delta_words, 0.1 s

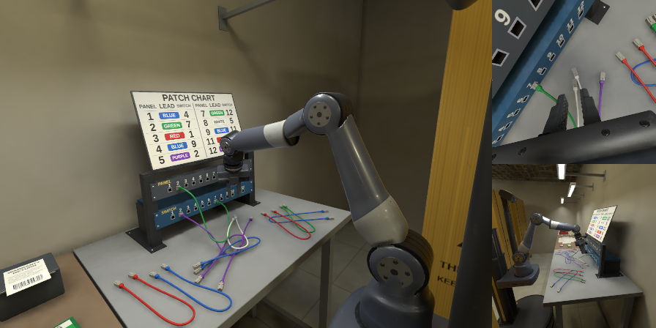R -58 321 901, -4 93 37, 99 0 12, 22. Base. Camera 1298, -1 22 97, 100 3 0

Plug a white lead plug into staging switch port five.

R right 1 down 8 tipaway 0 B500500500
